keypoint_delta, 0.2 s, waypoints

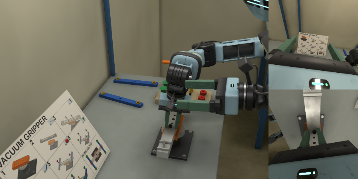R 105 691 974, -10 99 4, -99 -11 11, 26. L 107 388 672, -95 8 29, 29 9 95, 110. Base. Camera 825, -2 48 88, 100 5 0

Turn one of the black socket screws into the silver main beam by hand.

R501500499499500500499500500 L500500500 B500500500
